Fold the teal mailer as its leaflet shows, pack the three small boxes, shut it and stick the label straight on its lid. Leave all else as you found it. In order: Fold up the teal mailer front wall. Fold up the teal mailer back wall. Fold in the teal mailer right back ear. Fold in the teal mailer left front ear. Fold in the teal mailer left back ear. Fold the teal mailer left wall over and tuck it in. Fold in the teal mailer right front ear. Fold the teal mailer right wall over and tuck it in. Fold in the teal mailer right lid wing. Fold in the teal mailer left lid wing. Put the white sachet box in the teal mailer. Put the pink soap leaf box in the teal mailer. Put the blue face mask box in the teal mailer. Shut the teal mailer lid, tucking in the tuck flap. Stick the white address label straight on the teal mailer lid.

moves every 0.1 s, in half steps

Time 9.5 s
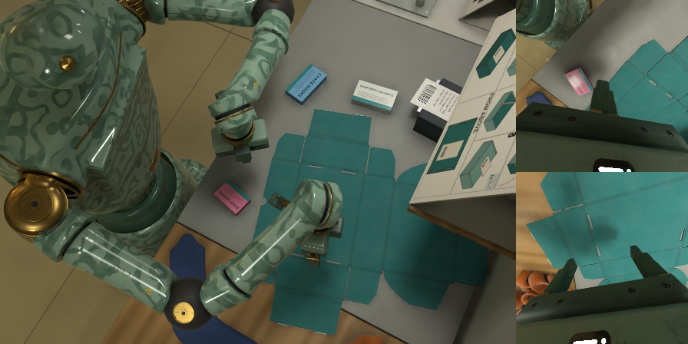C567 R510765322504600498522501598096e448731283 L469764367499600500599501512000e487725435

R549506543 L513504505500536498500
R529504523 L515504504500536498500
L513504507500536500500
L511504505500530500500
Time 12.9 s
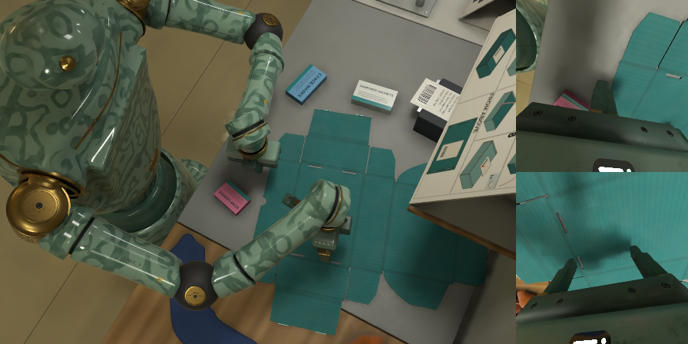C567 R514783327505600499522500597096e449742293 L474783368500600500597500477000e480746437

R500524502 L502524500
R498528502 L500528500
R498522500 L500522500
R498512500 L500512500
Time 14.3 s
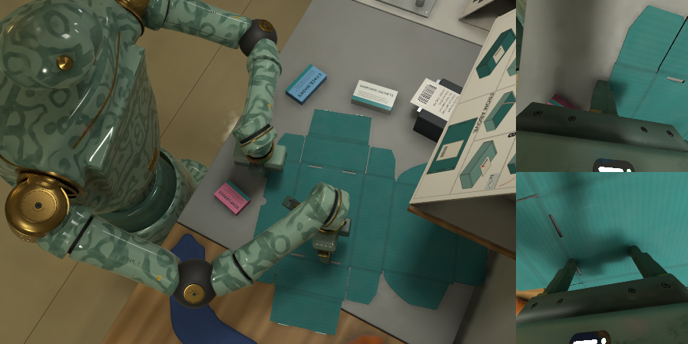C567 R514788327506600499522499597096e448745294 L477788367500600500597500477000e477752437

hold
hold
L506500499
L508502499
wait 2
L508502497
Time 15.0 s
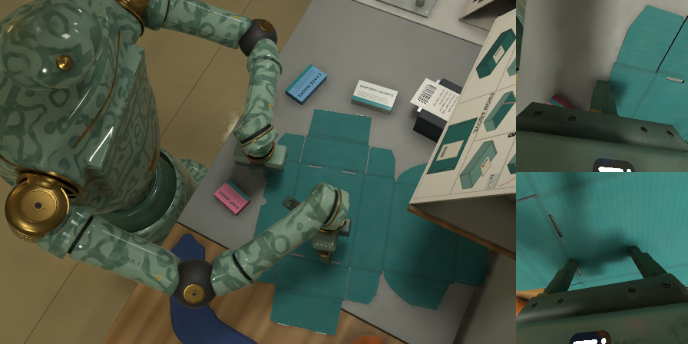C567 R514788327506600499522499597096e448745294 L477788367500600500597500477000e477752437

L512500497
L512494497
R498528500496500502500 L512484497
L514476496
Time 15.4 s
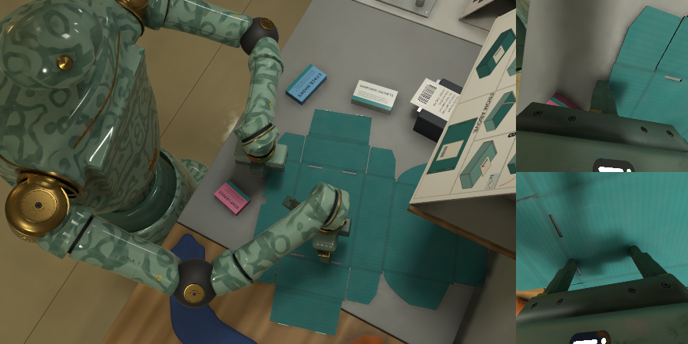C567 R514788327506600499522499597096e448745294 L477786367499600500597501477000e478750437

L516470496
L521466494
L525462493
L529464493
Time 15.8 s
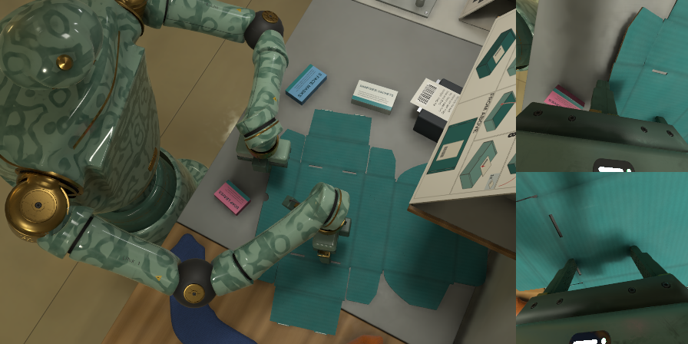C567 R514788327506600499522499597096e448745294 L480779367499600501597501477000e482744436

L527470493498500496500
L502494498497500492500e498504502
L474520505496500486500e489526509
L470552505496500484500e475552513
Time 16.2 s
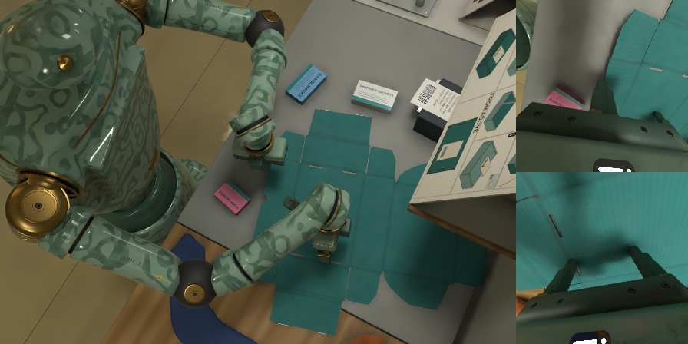C567 R514788327506600499522499597096e448745294 L478779367505600499597494477000e482743436

L484568504496500486500e467564512
L502548500497500488500e475548507
L516514498497500488500e490518501
L524480495496500486500e506490497
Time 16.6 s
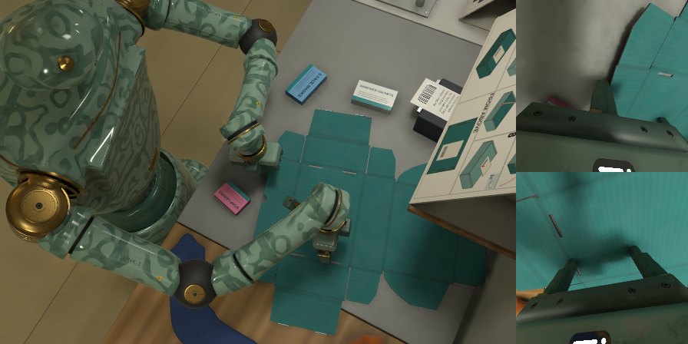C567 R514788327505600499522499597096e448745294 L478787367514599496596485478000e477752438

L527462493496500484500e514474496
L535456492496500484500e515470494
L541458491496500486500e515474492
L545464489e513478490
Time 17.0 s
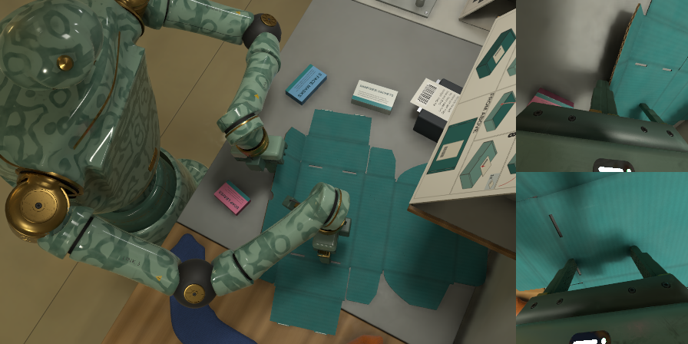C567 R514788327506600499522499597096e448745294 L484778366524597494594475478000e480747437

L551470488500500496500e509480489
L553480488e503490488
L553490488e498502486
L555504488
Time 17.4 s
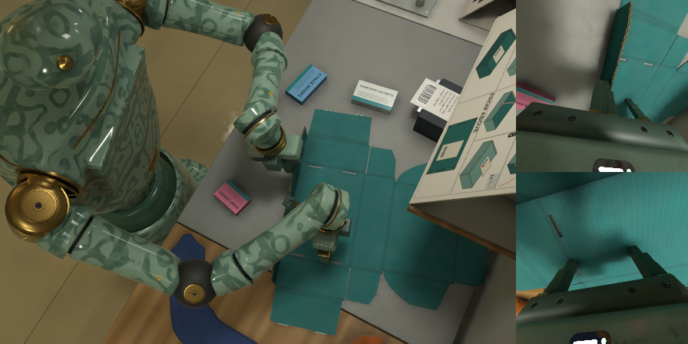C567 R514788327506600499522499597096e448745294 L494774363525597494594474478000e481745435

L557516487
L553530490
L545542491
L536546494
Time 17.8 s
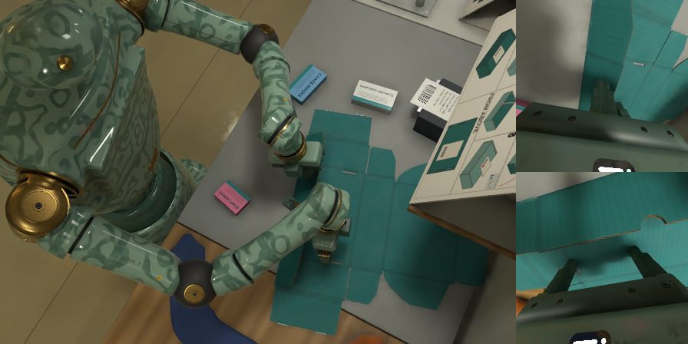C567 R514788327506600499522499597096e448745294 L504779361526596493594474478000e478749431

L526542495
L516536498
hold
hold
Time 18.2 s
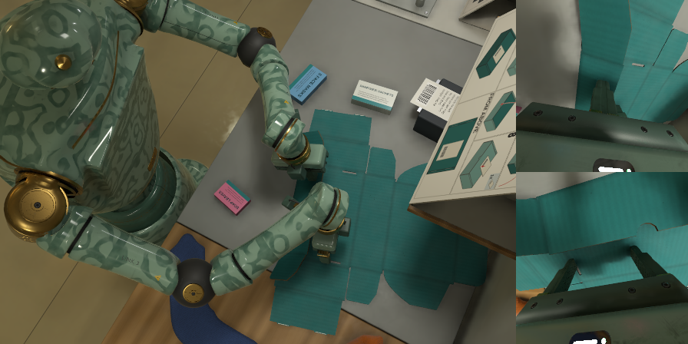C567 R514788327506600499523499597096e448745294 L506781360527596493594473478000e477751431

hold
L508524499
hold
hold
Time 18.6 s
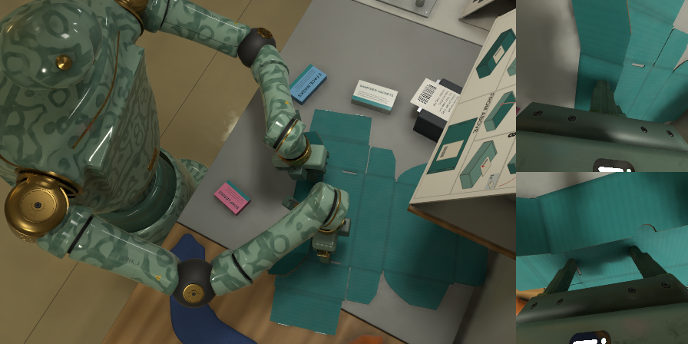C567 R514788327506600499523499597096e448745294 L506781360527596493594473478000e477752431

hold
hold
hold
hold
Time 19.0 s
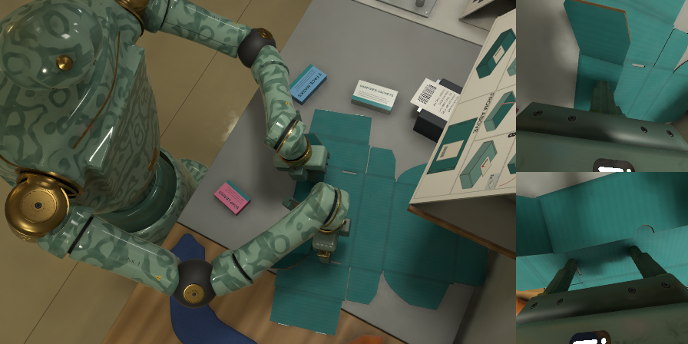C567 R514788327506600499523499597096e448745294 L507782360527596493594473478000e477752430

hold
hold
hold
hold
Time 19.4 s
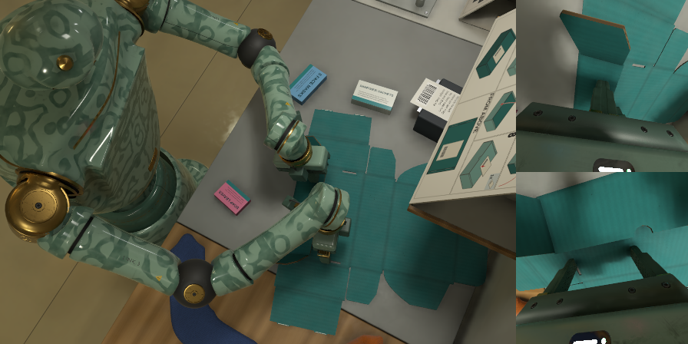C567 R514788327506600499523499597096e448745294 L507782360527596493594473478000e477752430

hold
hold
hold
hold
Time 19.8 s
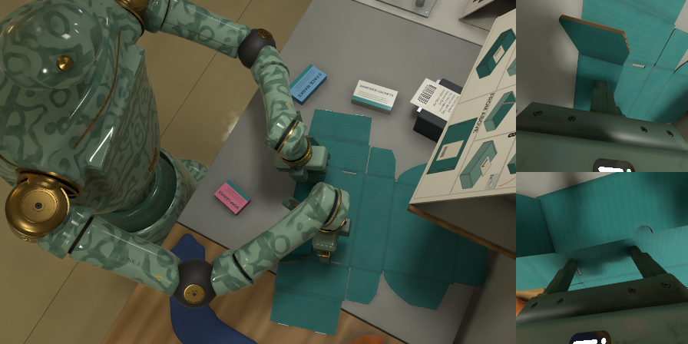C567 R514788327506600499523499597096e448745294 L507782360527596493594473478000e477752430

hold
hold
hold
L500508500
L492490503e502498500
